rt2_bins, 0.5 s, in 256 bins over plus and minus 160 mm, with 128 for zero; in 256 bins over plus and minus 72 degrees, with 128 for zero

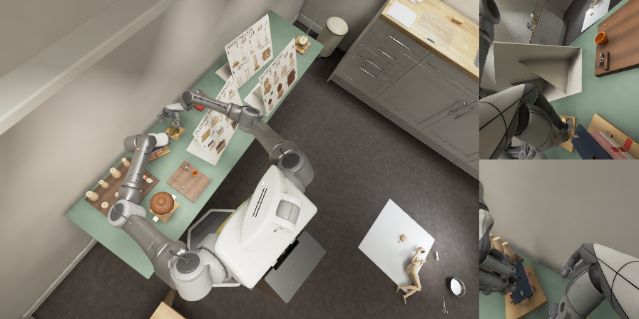R 724 -146 867, -31 53 -79, 87 50 0, 30, tips 14 19 122, 16 83 123, 7 47 80, -11 43 71. L 670 -65 862, 37 -25 -89, 50 86 -3, 0, tips 17 -43 134, 18 -58 136, 7 -48 68, -11 -47 60. Base. Camera 147 204 2151, 12 -37 -92, -69 -70 19

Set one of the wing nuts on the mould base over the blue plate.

0 128 128 128 128 128 128 182 128 128 128 128 128 128 128 128 128 128 128 128 138 126 118 128 128 134 254 128 127 128 128 128 128 128 128 128 128 128 128 128 128 128
